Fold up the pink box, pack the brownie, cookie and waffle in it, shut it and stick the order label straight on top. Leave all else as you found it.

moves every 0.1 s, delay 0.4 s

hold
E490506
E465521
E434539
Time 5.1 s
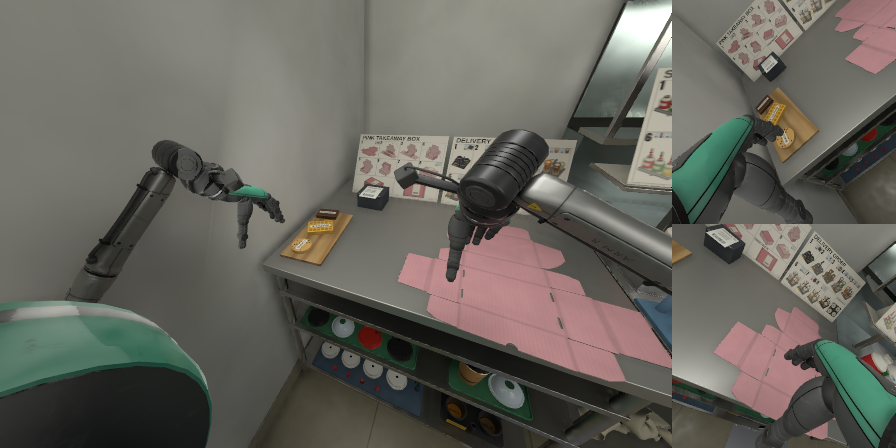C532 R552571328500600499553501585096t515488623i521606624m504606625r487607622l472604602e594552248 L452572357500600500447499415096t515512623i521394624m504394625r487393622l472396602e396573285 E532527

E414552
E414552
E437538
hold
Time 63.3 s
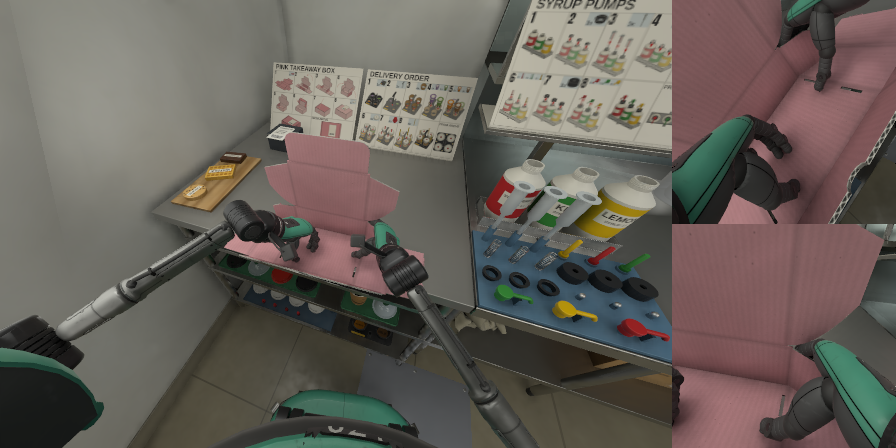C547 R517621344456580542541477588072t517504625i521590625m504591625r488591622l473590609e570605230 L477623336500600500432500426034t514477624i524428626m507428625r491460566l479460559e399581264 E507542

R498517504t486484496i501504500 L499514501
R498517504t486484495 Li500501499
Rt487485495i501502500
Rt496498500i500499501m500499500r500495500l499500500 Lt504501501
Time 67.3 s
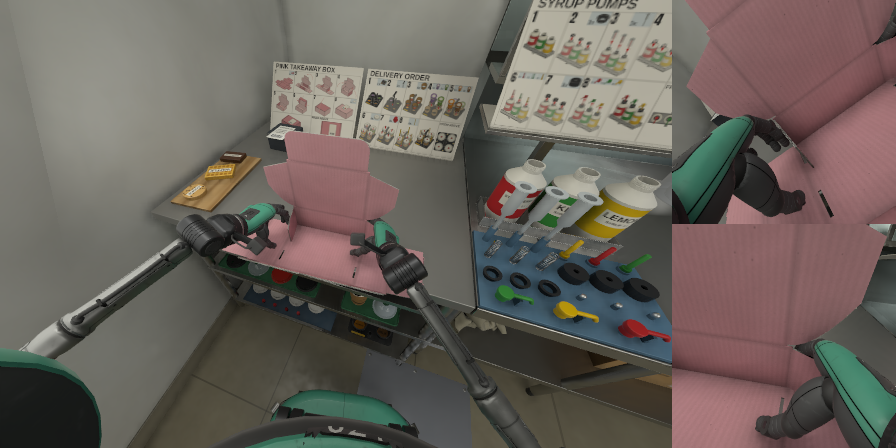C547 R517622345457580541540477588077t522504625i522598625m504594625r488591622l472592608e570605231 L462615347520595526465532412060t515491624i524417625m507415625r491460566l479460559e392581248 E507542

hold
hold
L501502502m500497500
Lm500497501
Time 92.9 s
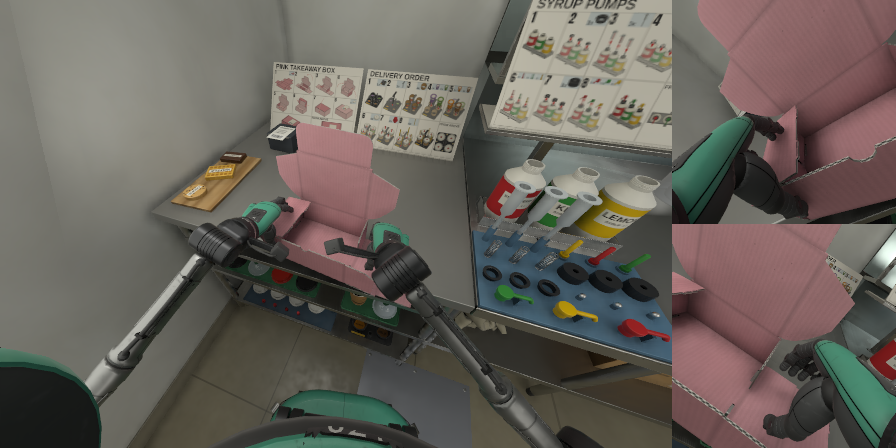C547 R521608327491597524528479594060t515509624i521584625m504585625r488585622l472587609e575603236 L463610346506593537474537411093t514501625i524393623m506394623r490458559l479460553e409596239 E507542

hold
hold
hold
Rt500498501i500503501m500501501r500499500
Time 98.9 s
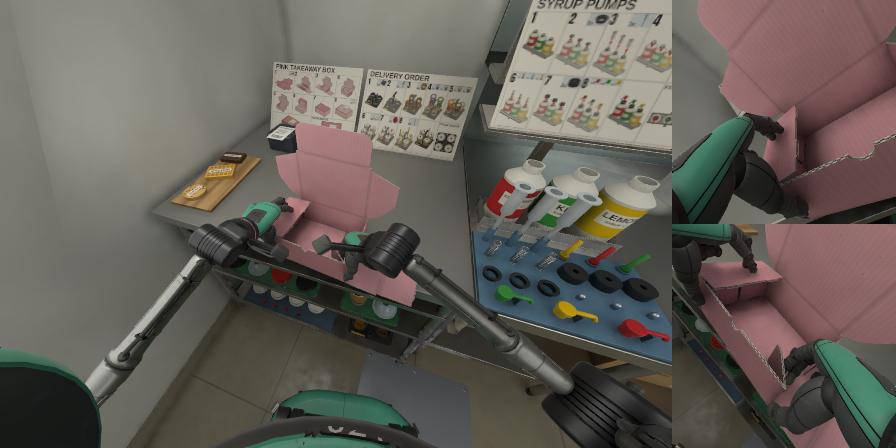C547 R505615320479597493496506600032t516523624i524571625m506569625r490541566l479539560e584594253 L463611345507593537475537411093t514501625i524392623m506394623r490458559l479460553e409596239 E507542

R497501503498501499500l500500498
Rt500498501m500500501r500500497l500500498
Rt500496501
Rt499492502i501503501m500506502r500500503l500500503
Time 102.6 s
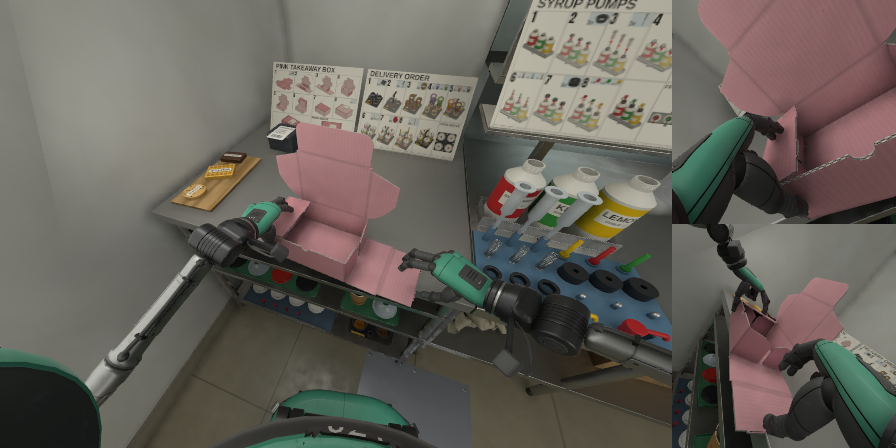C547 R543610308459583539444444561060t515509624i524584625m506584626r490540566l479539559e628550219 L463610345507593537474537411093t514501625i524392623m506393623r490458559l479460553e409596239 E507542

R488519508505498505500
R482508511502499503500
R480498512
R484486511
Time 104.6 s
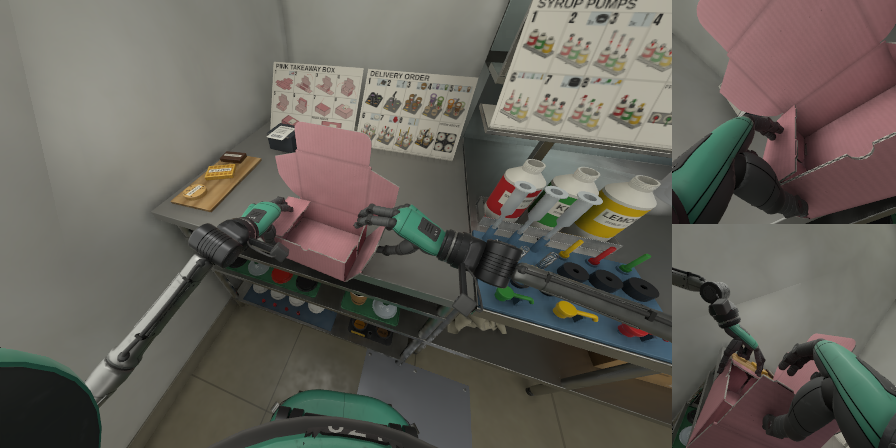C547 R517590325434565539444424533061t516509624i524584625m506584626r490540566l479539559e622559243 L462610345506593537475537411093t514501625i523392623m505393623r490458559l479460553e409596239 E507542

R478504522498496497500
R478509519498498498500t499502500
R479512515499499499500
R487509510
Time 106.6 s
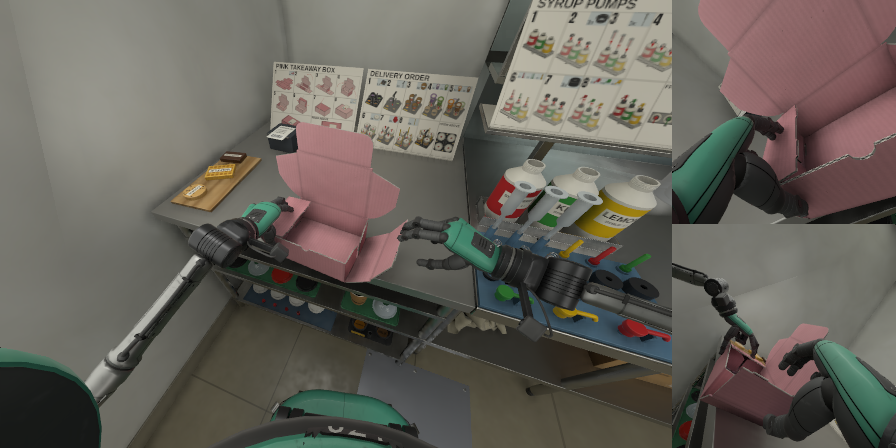C547 R542594316439567542444426538060t515509624i524584625m506584626r490540566l479539559e628546229 L463611345507593537474537411093t514501625i524392623m506393623r490458559l479460553e409596239 E507542

hold
hold
R501502503
hold
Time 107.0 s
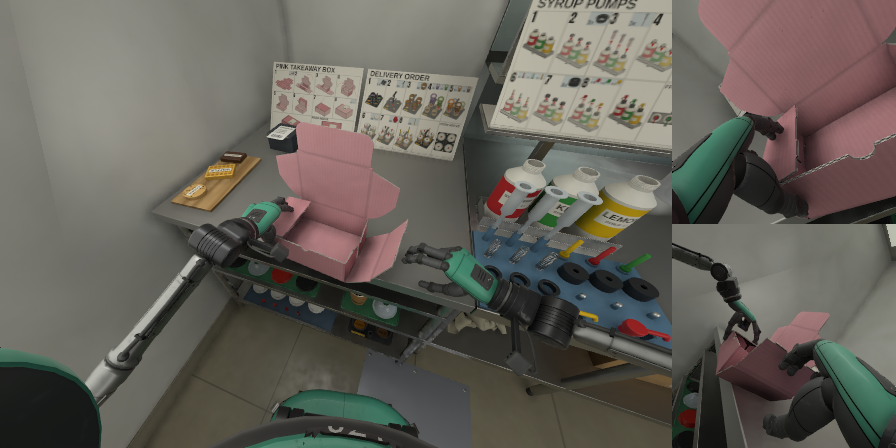C547 R543608312441565547449424541061t515509624i524584625m506584626r490540566l479539559e628549226 L463610345507593537474537411093t514501625i524392623m506393623r490458559l479460553e409596239 E507542

hold
hold
R502502504
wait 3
R490506508500503500500t500495500i500505500m500505500
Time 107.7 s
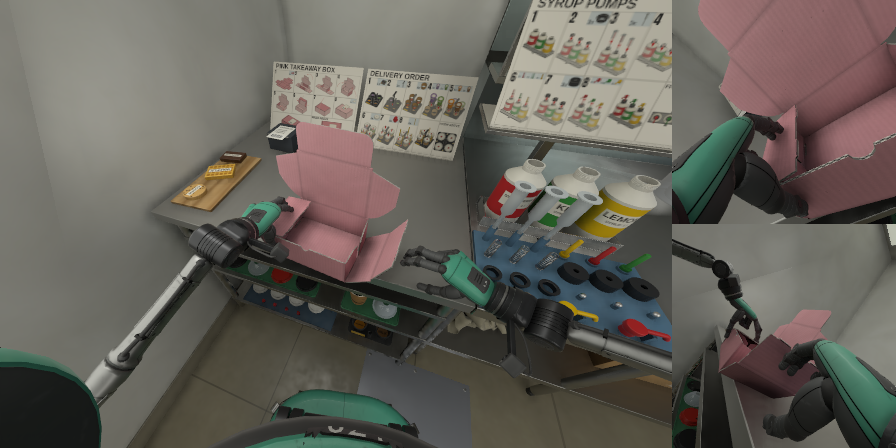C547 R543609312441565548449424541061t515509624i524584625m506584626r490540566l479539559e628550228 L463610345507593537475537411093t514501625i524392623m506393623r490458559l479460553e409596239 E507542

R480510512500504501500
R474507514500503501500
R474502516
R474501516
R476501515
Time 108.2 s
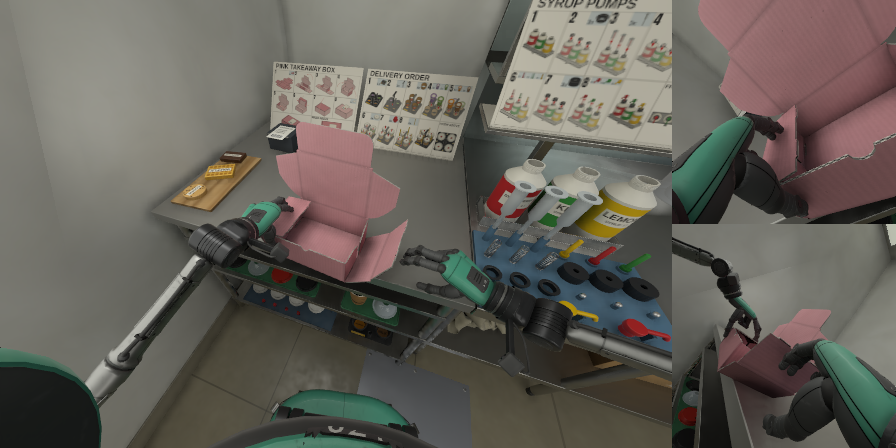C547 R542609313442565549450424542063t515508624i524585625m506586626r490540566l479539559e627551228 L463610345507593537475537411093t514501625i524392623m506393623r490458559l479460553e409596239 E507542

R478502514
R480501514
R482497513
R483494512
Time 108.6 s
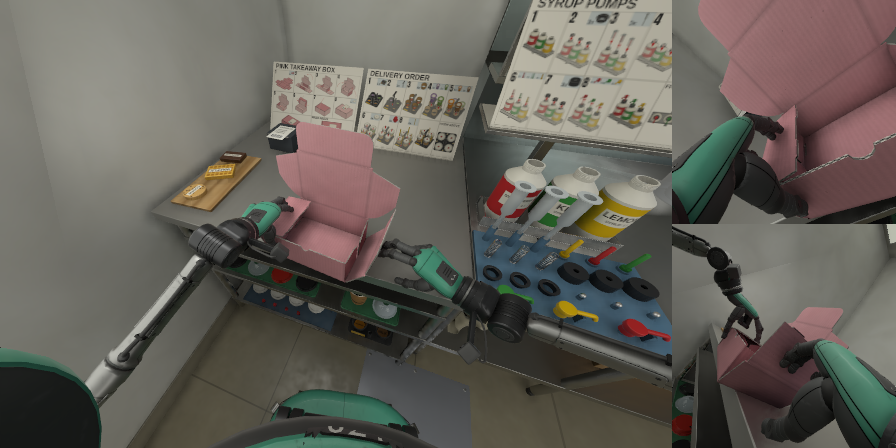C547 R530610318443565550451424543070t515504624i524589625m506589626r490540566l479539559e624560234 L463610345507593537475537411093t514501625i524392623m506393623r490458559l479460553e409596239 E507542

R482492512499500499500i500501500
R482491514
R481493514499500499500i501502500
R480496513498500498500
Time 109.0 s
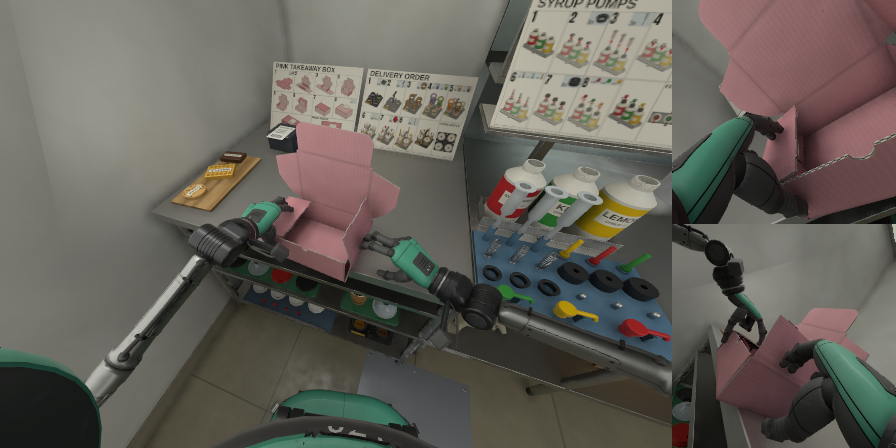C547 R521609322443565550451424543070t515504624i524589625m506589626r490540566l479539559e619567238 L463610345507593537475537411093t514501625i524392623m506393623r490458559l479460553e409596239 E507542

R483498513496501495500e459551481
R489501512493502492500e451552478
R495505511490503489500
R497506511488502487500
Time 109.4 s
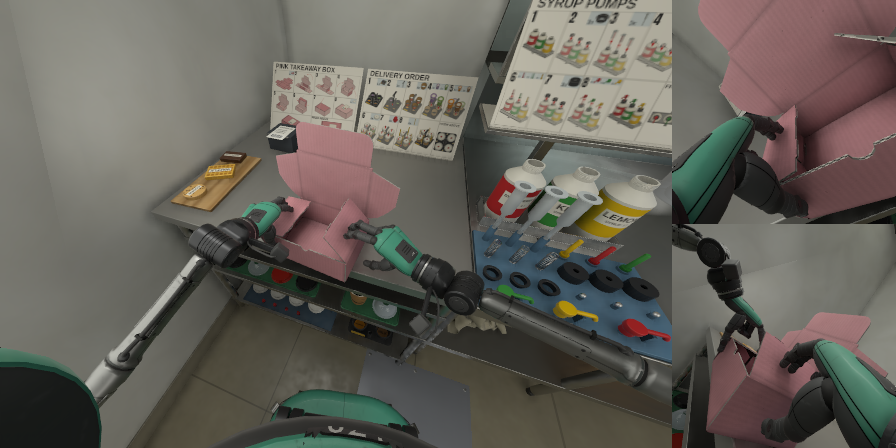C547 R512605326443566550450425543070t515504624i523589625m506589626r490540566l479539559e614575240 L463610345506593537475537411093t514501625i524392623m506393623r490458559l479460553e409596239 E507542

R497506510488500487500i499499501
R496506508489498488500i499499500
R497505505493499492500
hold
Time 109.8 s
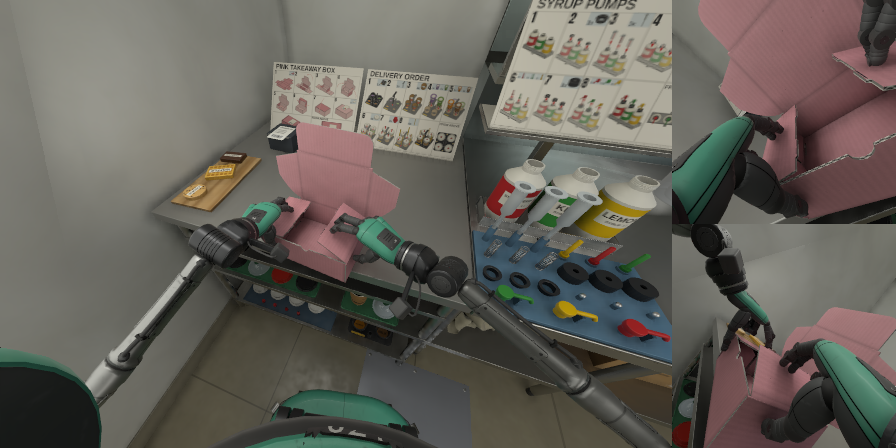C547 R506605330452576544444435551071t515504624i524590625m506589626r490540566l479539559e598592235 L463611346507593537475537411093t514501625i524392623m506393623r490458559l479460553e409596239 E507542

R501503503499500499500
hold
hold
R501505503498499499500t500504500i500497500m500497500
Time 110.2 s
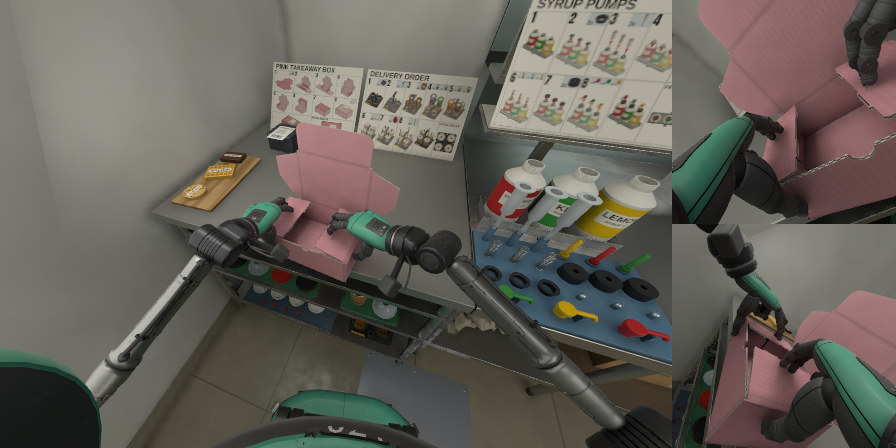C547 R505606331464588532434452558071t515504624i523589625m506589625r490540566l479539559e593594241 L463611345507593537475537411093t514501625i524392623m506393623r490458559l479460553e409596239 E507542

R501506503496498497500t500506500i500494500m500495500
R501506503495497496500t500506500
R501506502495498496500t500500501i500494500
R501506502495498495500t500499500i500495500m500495500
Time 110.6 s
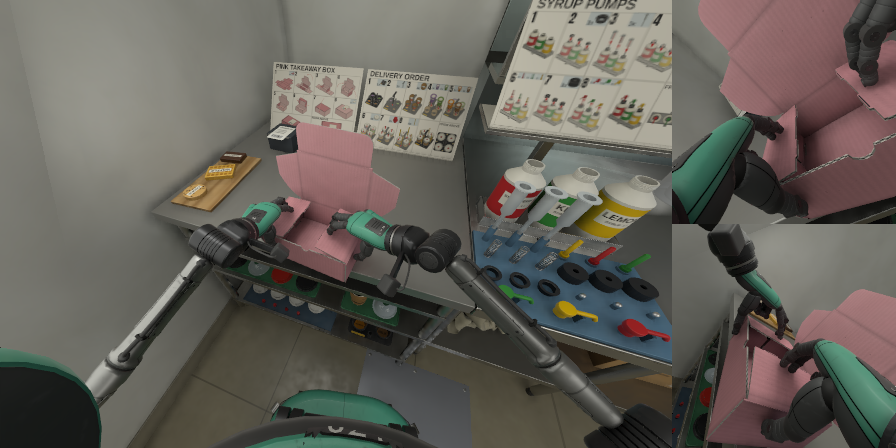C547 R505606331465588531434453558071t515504624i523589625m506590625r490540566l479539559e593594242 L463611345507593537475537411093t514501625i524392623m506393623r490458559l479460553e409596239 E507542

R501506503494498493500i500495500
R500507503492498491500i500495500m500495500
R500508503491498489500i500495500
R500509503490498487500i500495500m501495500
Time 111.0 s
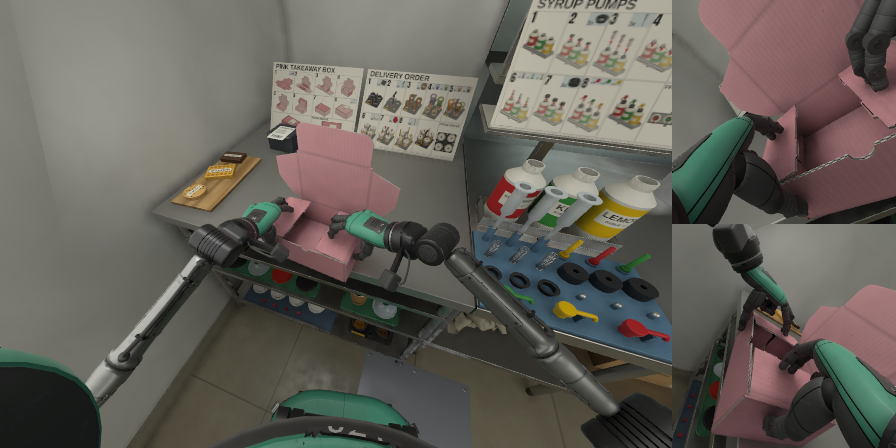C547 R505608330469591526430460559063t515508624i523584625m506588625r490540566l479539559e593593245 L463611345507593537475537411093t514501625i524392623m506393623r490458559l479460553e409596239 E507542

R500508503490499487500t500502500i500499500m501499499
R501508502491499489500t501509500i500497500m500497499r500500499l500500499
R502507502493498492500i500498500r500500498
R502507501494498494500t500508500i500496500m500496500r500500497l500500498
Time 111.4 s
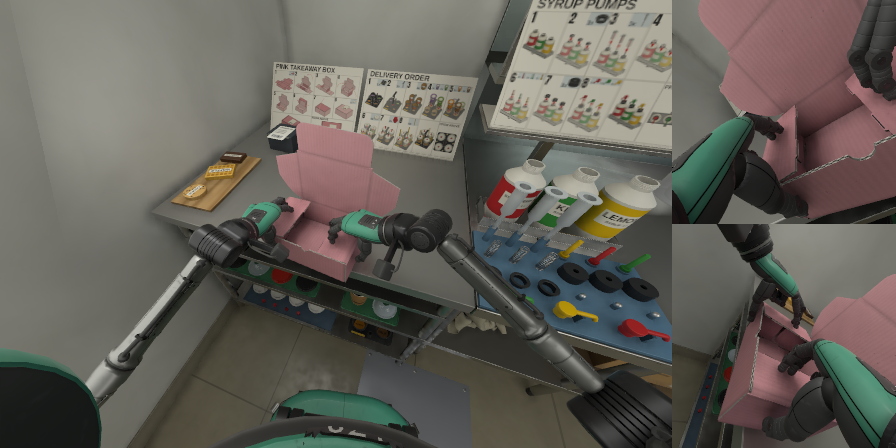C547 R505609330480597515424475560062t515506624i523580625m506585626r490540566l479539559e591591251 L463611345507593537475537411093t514501625i524392623m506393623r490458559l479460553e409596239 E507542

R502506501496498495500t500506500i500495500m500495500
R502505501t500505500i500494500m500495500
R503504502499499499500t500504500i500494500m500495500r500501499
R504503501499498500500t500504499i500494499m500494499
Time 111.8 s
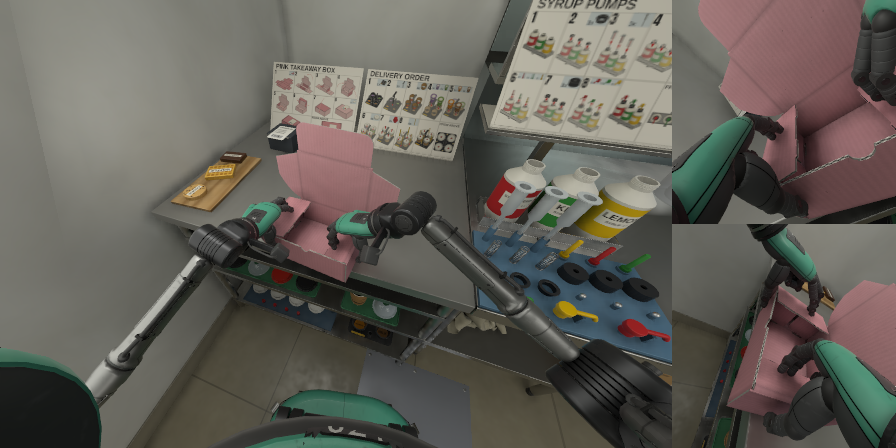C547 R506612329496600503420494560053t516513624i523578625m506583625r490540565l478539559e587589259 L463611345507593537475537411093t514501625i524392623m506393623r490458559l479460553e409596239 E507542

R504503501t500504499i500493499m500494499l501500499
R504502501
R505502501t500502500i500494499m500496500
R505502501t500502500m500496500
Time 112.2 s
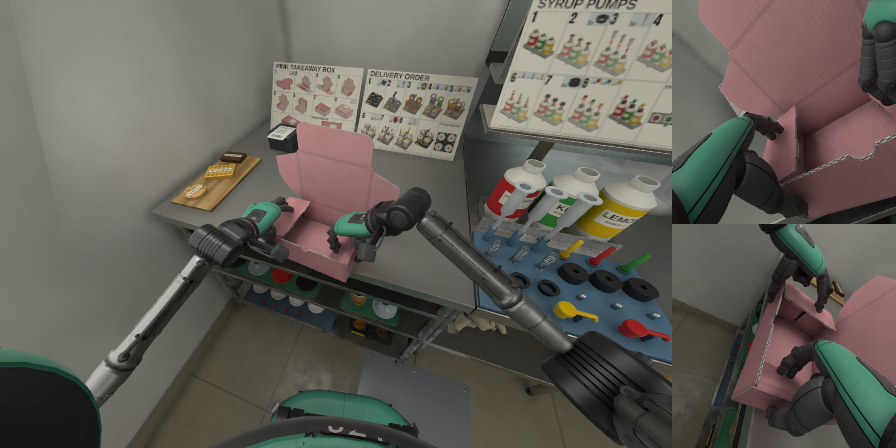C547 R507613328500600500419500559043t516519624i523575626m506579625r490540563l478539557e586588261 L463611345507593537475537411093t514501625i524392623m506393623r490458559l479460553e409596239 E507542

R504502501t500502500i500495499
R504502502t500502500i499495500m500496500
R503502502t500502500i499494500
Rm500496499
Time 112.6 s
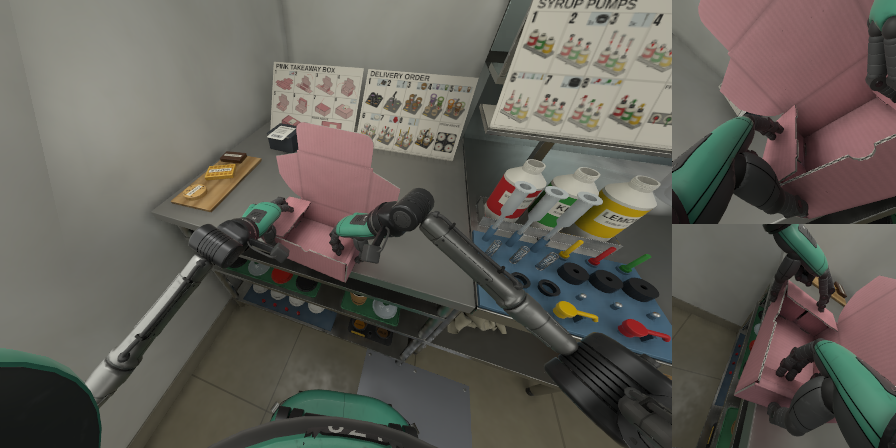C547 R508613328500600500418500557035t516523623i524571625m506575625r490541562l479539556e587588260 L463611345507593537474537411093t514501625i524392623m506393623r490458559l479460553e409596239 E507542

hold
hold
hold
hold
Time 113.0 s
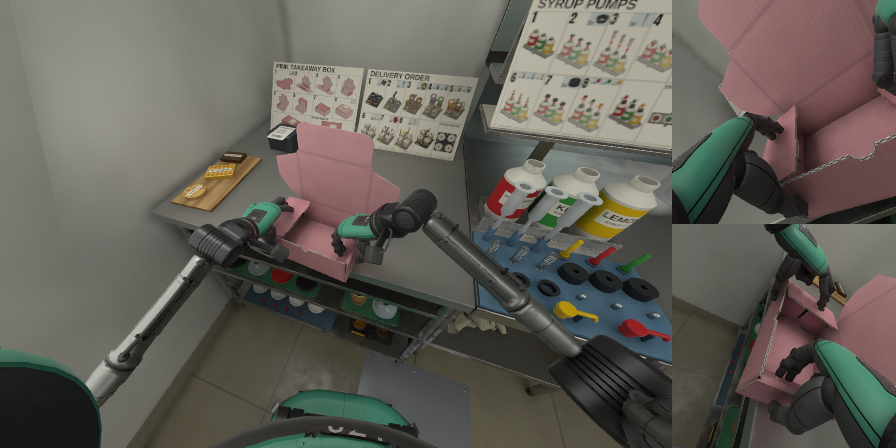C547 R509613327500600500418500557032t516525623i524570626m506574625r490541562l479539556e588588260 L463611345507593537474537411093t514501625i524392623m506393623r490458559l479460553e409596239 E507542

hold
R502502503500500501500
R502502503504500506500
R501502504508500512500t500503500i500493499m500496500
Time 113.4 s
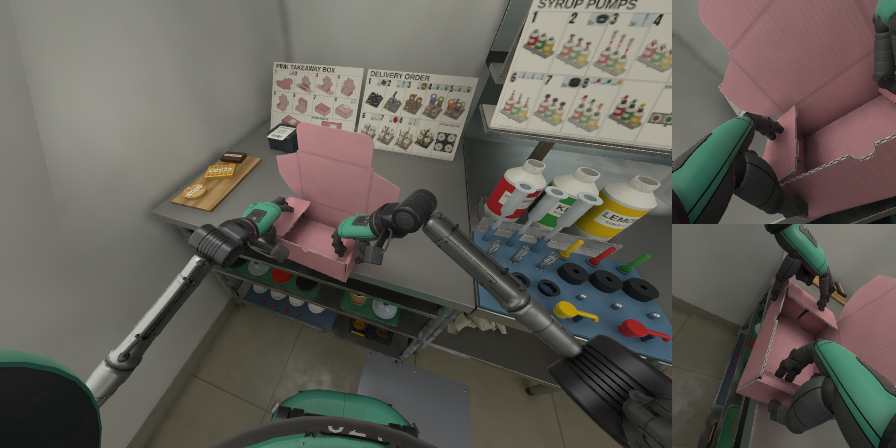C547 R509613327500600500418500557030t516526623i524570626m506573625r490541562l479539556e588588260 L463611345507593537474537411093t514501625i524392623m506393623r490458559l479460553e409596239 E507542

R501501504510500515500m500496500
R501501504509500514500m500496500
R501502504504500506500t500506499i499494499m500496499
R502503504497500496500t500509498
R501503504493500490500t500510498i499494499m500496499r500500499
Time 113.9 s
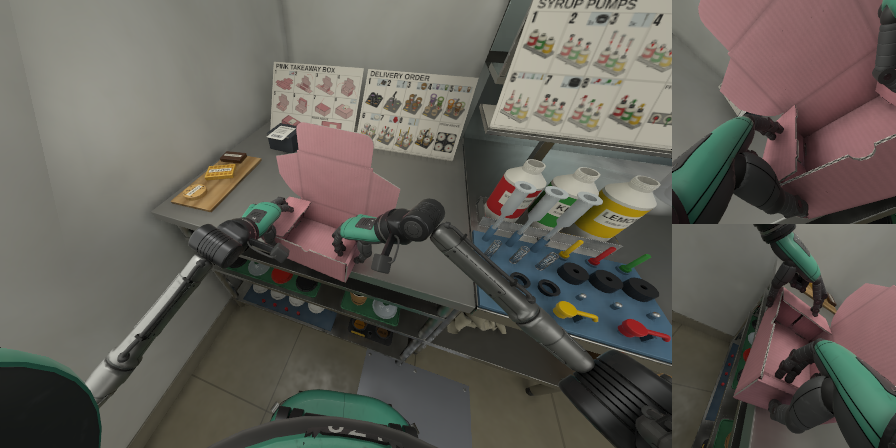C547 R508613327489599507419487557027t516527624i524567626m506570625r490541562l479539556e590589255 L463611345507593537474537411093t514501625i524392623m506393623r490458559l479460553e409596239 E507542

R500504505491500488500t500510498i499493498m500496499
R500503504494500491500t500510498i499493498m500495499l500501499
R501502504t500511497i499493498m500495499r499500499
Rt501512496i499493498
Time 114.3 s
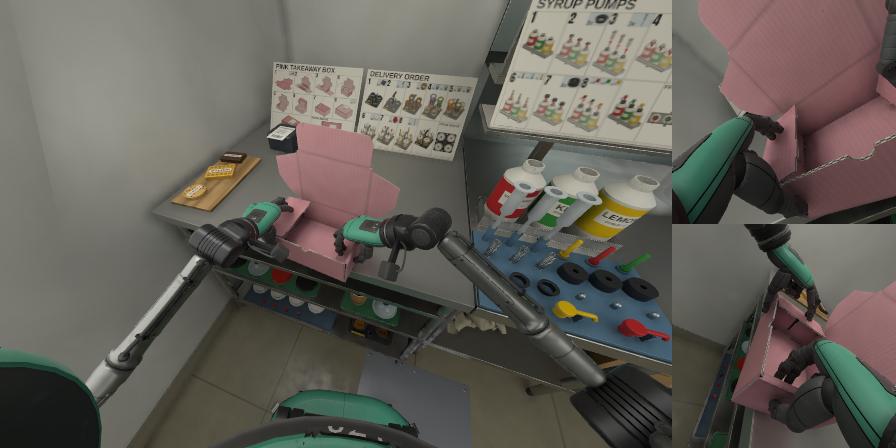C547 R508613328486599509419483556024t516528624i524565626m506568625r490541562l479539556e592590252 L463611346507593537475537411093t514501625i524392623m506393623r490458559l479460553e409596239 E507542

Rt501513496i499493498m500495499r500500499l500500499
Rt500514496i499493498
Rt500514496i499493498m499495498r500501499
Rt500515495i499493498m499495498r500501499l500500499
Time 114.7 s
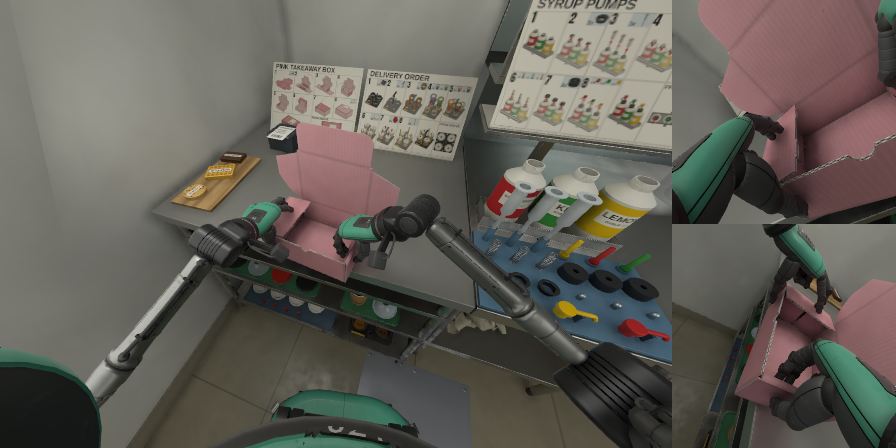C547 R508613327496600503418495557017t516531623i523561625m506564624r490541561l479540555e589588258 L463611345507593537475537411093t514501625i524392623m506393623r490458559l479460553e409596239 E507542

Rt500517494i500493498m500495498
Rt501518494i500493498m500495498r500500499
Rt501519494i499493498m500495499
R499501504t501520493i498492498m500494498r500500499l501501499
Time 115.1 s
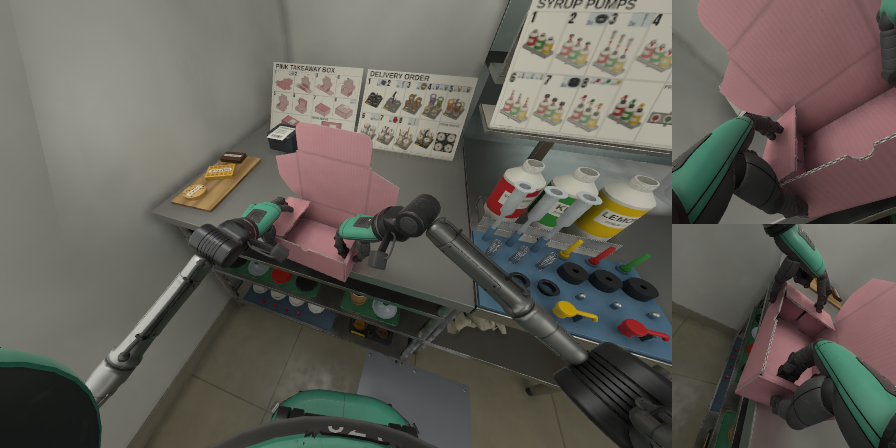C547 R508614327496600503418495557012t516533623i523558624m506561624r490541560l478540555e589588258 L463611346506593537475537411093t514501625i524392623m505393623r490458559l479460553e409596239 E507542

Rt501521492i498491497m500493498
Rt501522491i499491497r500501499
R498501505499500500500t501524490i499491496m499493497l500500499
Rt501525490i499491497m499493497r499500499
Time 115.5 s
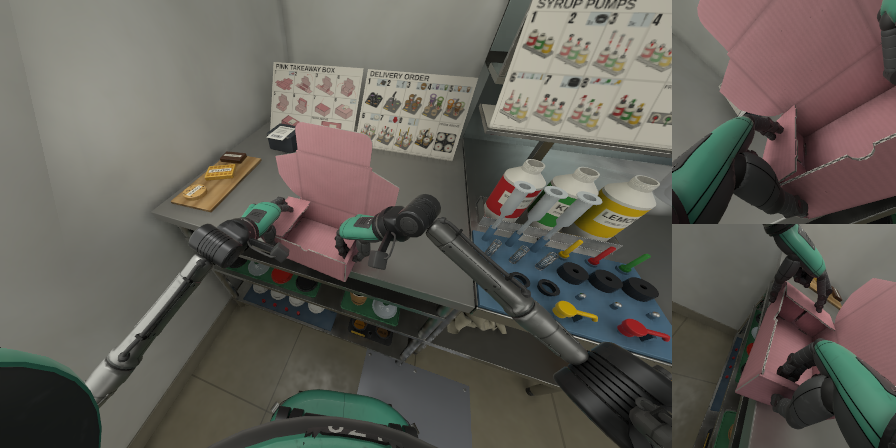C547 R509614327496600503418496557008t516535623i523556624m506559624r490542559l478540554e589588258 L462611346506593537475537411093t514501625i523392623m505393623r490458559l479460553e409596239 E507542

R497501505499500499500t501526489m499492497
R497502505498500498500t502527488i498491497r500500499
R497502505t502528487i498490496m500492496r500501499l500500499
R497502505499500499500t502530486m500492496
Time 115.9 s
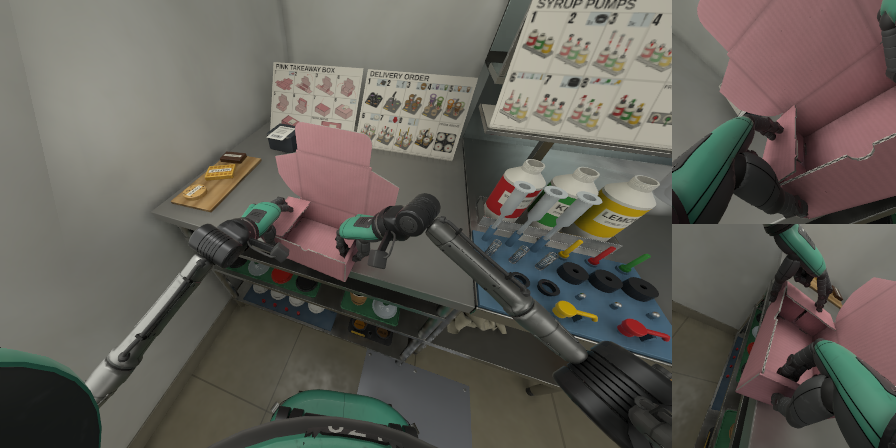C547 R509613327497600502418497557005t516536623i523554624m506557623r490542558l479541553e589588258 L462611346506593537475537411093t514501625i523392623m505393623r490458559l479460553e409596239 E507542

R497501505t502531485r500501499l500501499
hold
R498501504502500504500r500500499
R499501504504500507500
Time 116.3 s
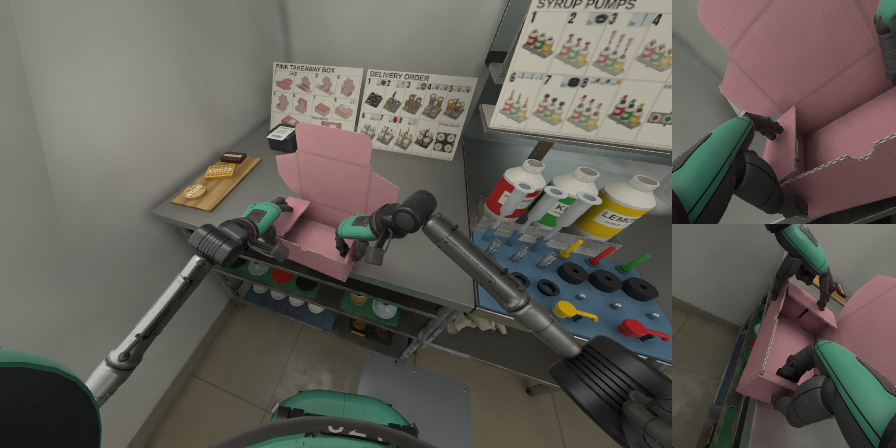C547 R508613327500600500418500557005t516535623i524553624m506556623r490543557l478541552e588588260 L462611346506593537475537411093t514501625i523392623m505393623r490458559l479460553e409596239 E507542

R500502503505500508500
R500501503505500509500
R500501503505500509500
R500502503506500509500
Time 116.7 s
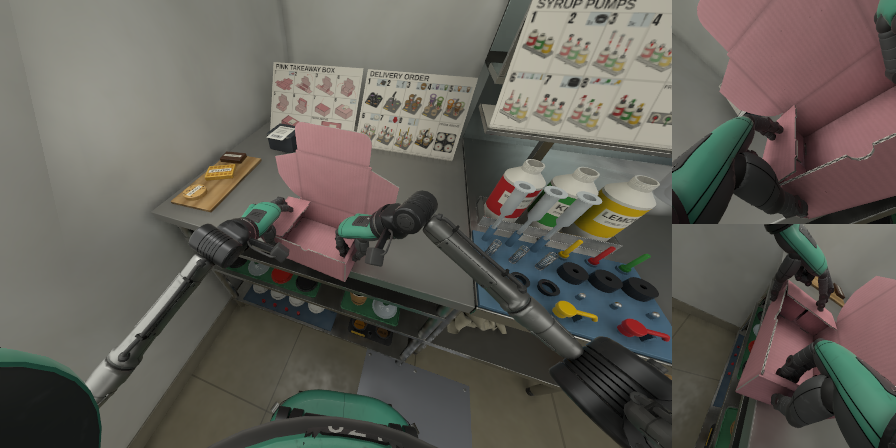C547 R508613327498600502418497557004t516535623i524553624m506556623r490543556l478542551e588588259 L462611346506593537475537411093t514501625i523392623m505393623r490458559l479460553e409596239 E507542

R500501503506500509500
R501501503506500509500t502529486i497489495m500490495
R501501503506500509500
R501502502506500509500
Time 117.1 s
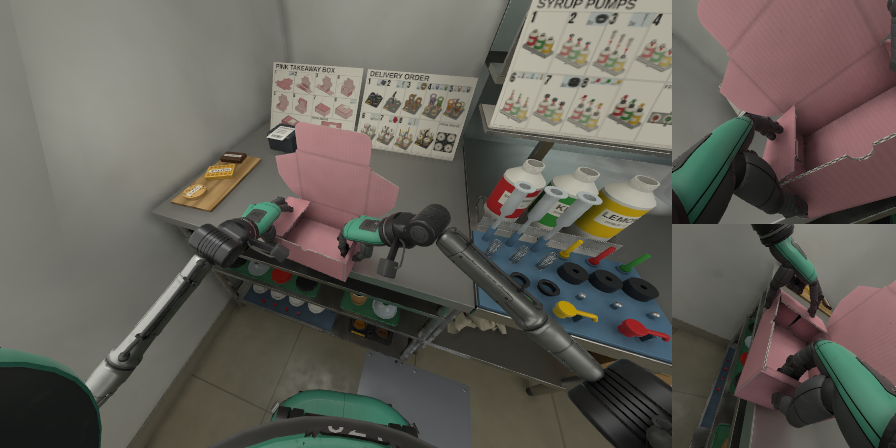C547 R509613327486599509419483556004t516536623i524553625m506557624r490543556l478542551e592590253 L462611346506593537475537411093t514501625i523392623m505393623r490458559l479460553e409596239 E507542

R501502502505500509500
R501502502505500509500t502527487i496487494m498488493
R501501502506500509500
R501501502506500509500
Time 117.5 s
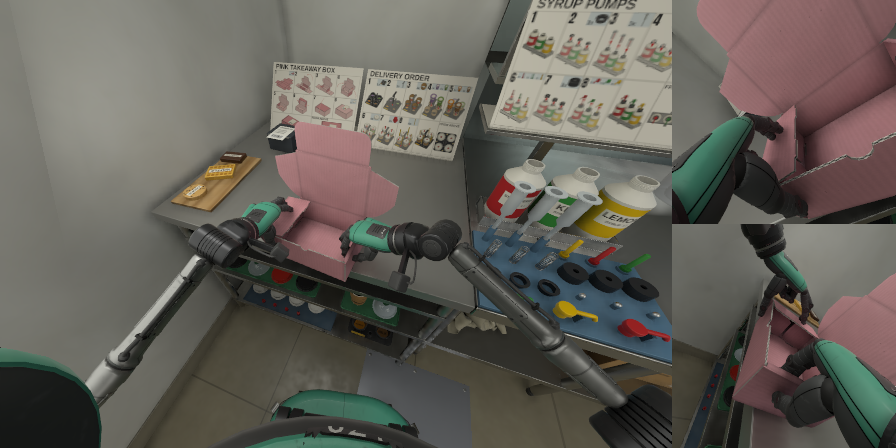C547 R509613327475595518422469554004t516538622i524555625m507558625r490543556l478542551e595591246 L462611346506593537475537411093t514501625i523391623m505393623r490458559l479460553e409596239 E507542

R501501503504500506500
hold
R499500504498500498500
R498500505494500493500t503525488i498484493m500486492
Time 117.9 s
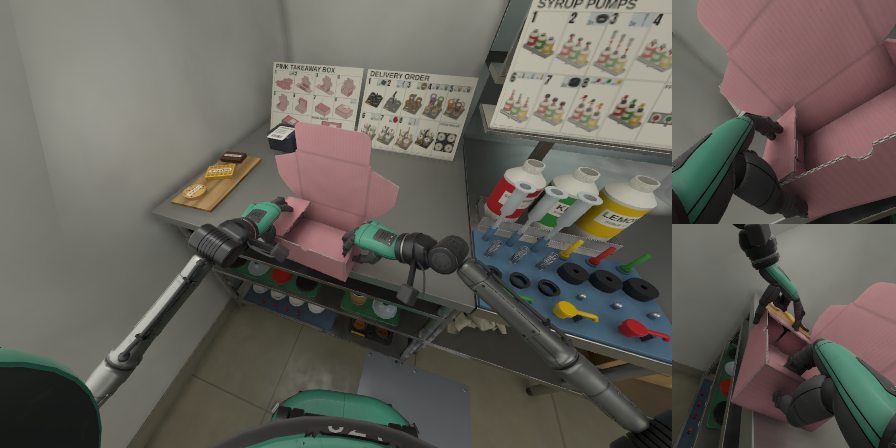C547 R509613326464590525426456552004t515538622i523556625m506559625r490543556l478542551e597591240 L463611346506593537475537411093t514501625i523391623m505393623r490458559l479460553e409596239 E507542

R498501505493500490500
R497503505492500489500
R497503505492500489500
R497503505492500489500i496487494m497488493
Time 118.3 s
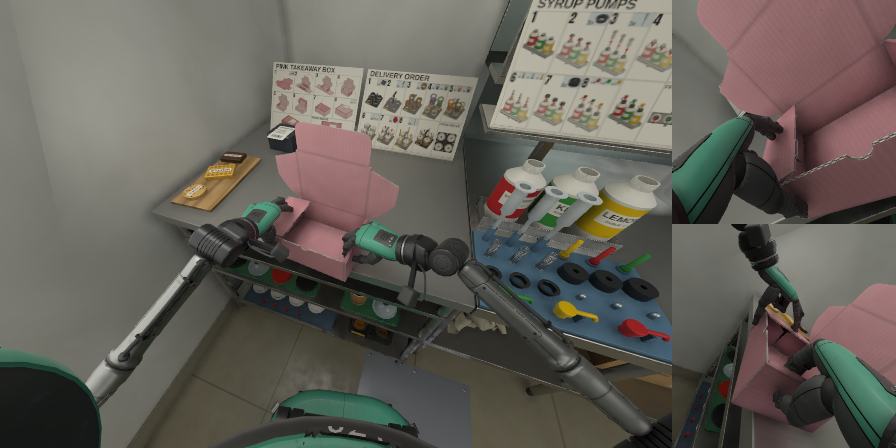C547 R509613326465591524426458552004t515539622i523556625m506559625r490543556l478542551e598591239 L462611346506593537475537411093t514501625i523391623m505393623r490458559l479460553e409596239 E507542

R497503505492500488500
R497503505491500488500
R497504505491500488500t503527487i496488495
R498504505492500489500
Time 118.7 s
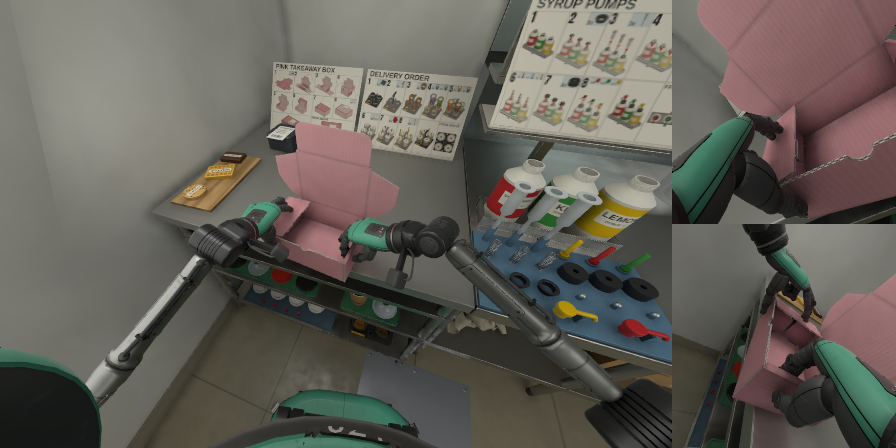C547 R509613327481597513420477556004t516538622i525554625m508558624r490543556l478542551e594591248 L462611346506593537475537411093t513501625i523392623m505393623r490458559l479460553e409596239 E507542

R499504505494500492500t504529487i497489496m500490496
hold
hold
hold
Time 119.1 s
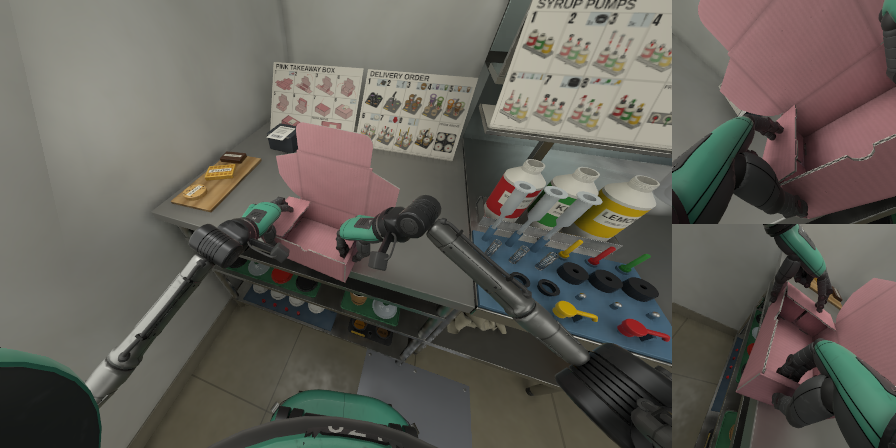C547 R509614327498600501418498557004t515536623i523554624m505557623r490543556l478542551e589588257 L463611346506593537475537411093t514501625i523392623m505393623r490458559l479460553e409596239 E507542

Rt503527488i498491496m500493497
R501507504t502520491i499494497m501496498
R501510504t502516494i499496498m501498499
R501512504t501513495i499498499m501499500
R501514503t501511496i499499500m500501501
R500516503t500510497i500499500
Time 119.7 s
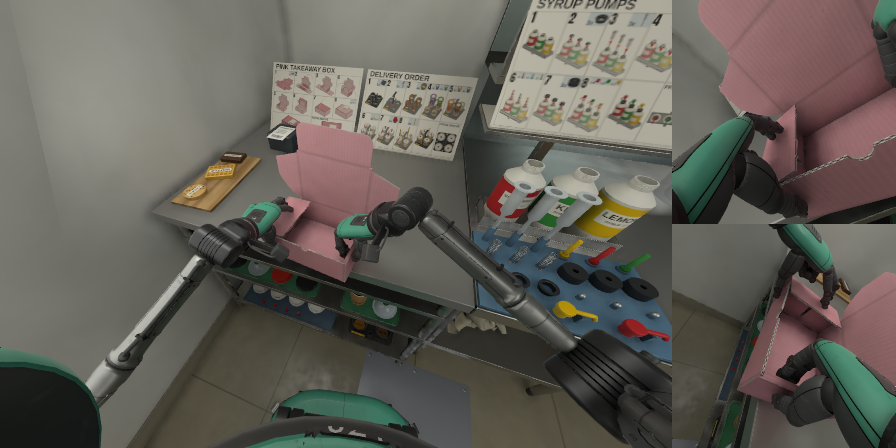C547 R508614327503600498418504557004t515536623i523553624m505556623r490543556l478542551e587587261 L463611346506593537475537411093t514501625i523391623m505393623r490458559l479460553e409596239 E507542

R500516503t500509498i500499500 L501520501
R501516503t501508498i500497499m500499500
R501517502t501508498
R502518502t501508498i499498499
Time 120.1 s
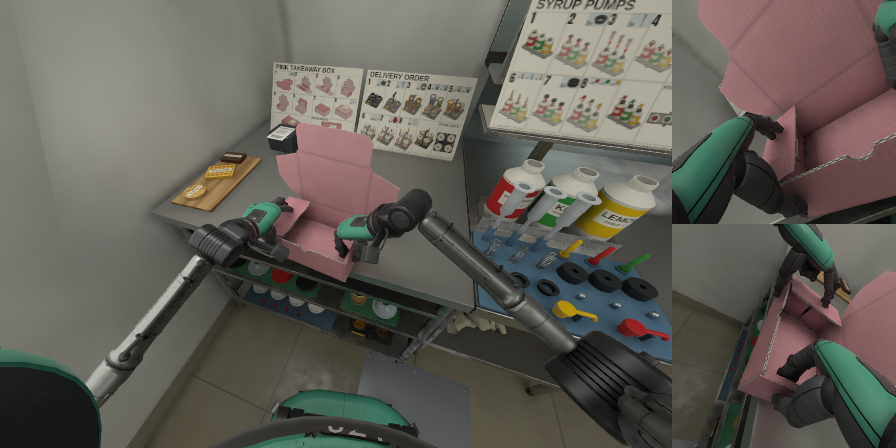C547 R508615328503600498418503557006t515535623i523554624m506557623r490543556l478542551e587587261 L463611346506593537475537411093t514500625i523391623m505392623r490458559l479460553e409596240 E507542

R502518502 L501519502
R502519502t501508498m500501500
L501520502
R502519501
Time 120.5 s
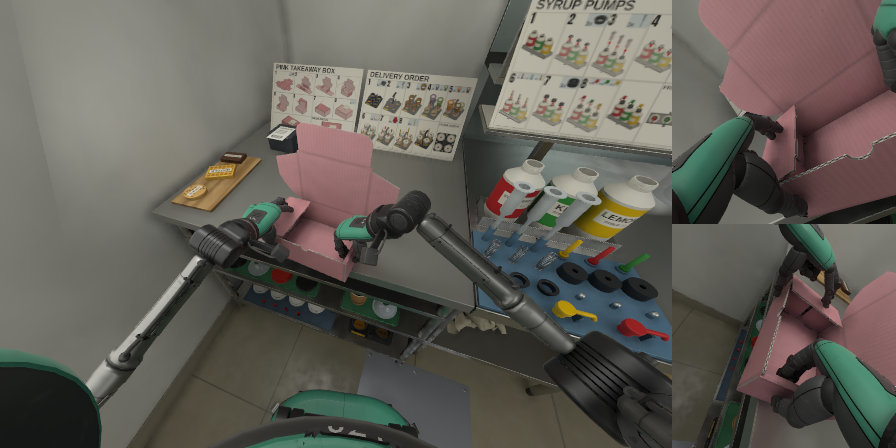C547 R508615328503600500418503557007t515533624i523553624m506557624r490543554l478542551e587588261 L463611346506593537475537411094t514500625i523391623m505392623r490458559l479460553e409596240 E507542

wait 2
R504515501496501501500t501512497i500498500m500498500
R505512500496501502500t502522492i499494497m499494497r500500504l501499501
R505509500496501503500t504532486i498488495m499489495
R505506500i498488494m499490495r500500502
R506503500497501503500t505532486i497487494m500490495
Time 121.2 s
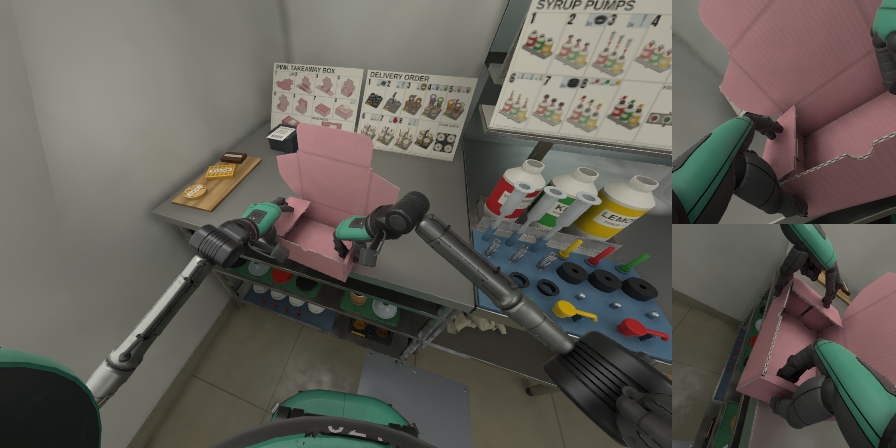C547 R508616328504600500418503557009t515532624i523552624m506558624r490543553l478542551e587588261 L463611346507593537475538411094t514500625i524391623m505392623r490458559l479460553e409596240 E507542

R506500500i497486494m500489495l500501499
Ri497484494m499487494r500499500
R505501501498502503500i497483492
R506501500501502506500
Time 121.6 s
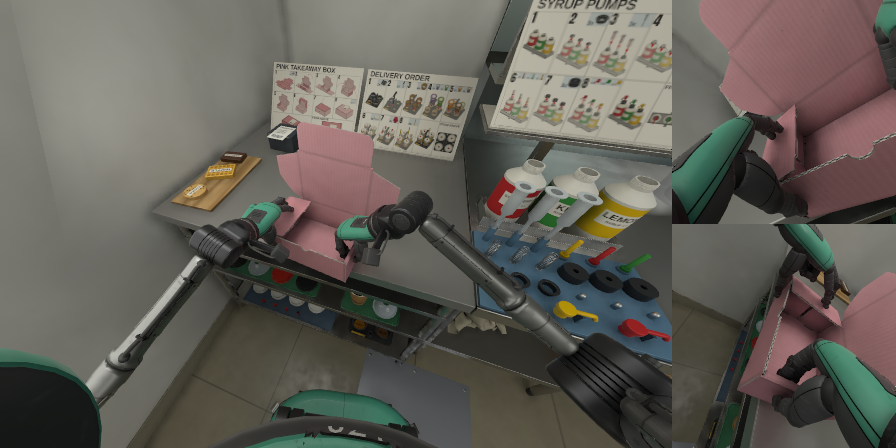C547 R509615327502600499418502557004t514535624i523552624m506555623r490544555l478541552e588587260 L463611346507593537475538411094t514500625i524391623m506392623r490458559l479460553e409596239 E507542

R507501500504501509500
R507502500505501511500t507532485
R507502500505502511500
R507502500506502511500
